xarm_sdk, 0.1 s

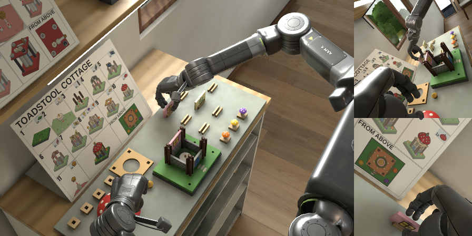R 608 -148 906, 0 0 -100, 100 0 0, 21, tips 15 29 124, 24 65 125, 7 65 125, -10 40 66, -21 39 60. L 430 255 1042, 13 -28 -95, -40 86 -31, 21, tips 15 -29 125, 24 -65 126, 7 -65 125, -10 -40 66, -22 -39 60. Base. Camera 41 686 2014, 35 -55 -76, -84 -54 0
right.set_servo_cartesian([608.3, -147.8, 906.2, -179.8, 0.0, 89.9])
right.set_gripper_position(182)
right.move_thumb(15.3, 29.2, 124.2)
right.move_index(23.8, 64.6, 125.2)
right.move_middle(6.6, 64.9, 125.2)
right.move_ring(-10.0, 40.2, 66.2)
right.move_little(-21.2, 39.1, 59.5)
left.set_servo_cartesian([429.8, 254.6, 1041.8, -161.9, 0.1, -155.1])
left.set_gripper_position(189)
left.move_thumb(14.7, -28.6, 124.6)
left.move_index(23.6, -64.6, 125.6)
left.move_middle(6.6, -65.2, 125.0)
left.move_ring(-10.3, -39.9, 66.2)
left.move_little(-21.6, -39.0, 59.6)
base.move(0.0, 0.0, 0.0)

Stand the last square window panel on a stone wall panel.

right.set_servo_cartesian([608.3, -147.8, 906.4, -179.8, 0.0, 89.9])
right.set_gripper_position(111)
right.move_thumb(15.3, 33.2, 124.2)
right.move_index(23.8, 59.6, 125.2)
right.move_middle(6.6, 59.9, 125.2)
right.move_ring(-10.1, 40.1, 65.7)
right.move_little(-21.0, 39.0, 59.6)
left.set_servo_cartesian([430.1, 254.7, 1041.7, -162.0, 0.1, -155.1])
left.set_gripper_position(188)
left.move_thumb(14.8, -28.5, 124.6)
left.move_index(23.6, -63.7, 125.6)
left.move_ring(-10.4, -40.6, 65.4)
left.move_little(-21.0, -39.1, 59.1)
base.move(0.1, 0.0, 0.0)
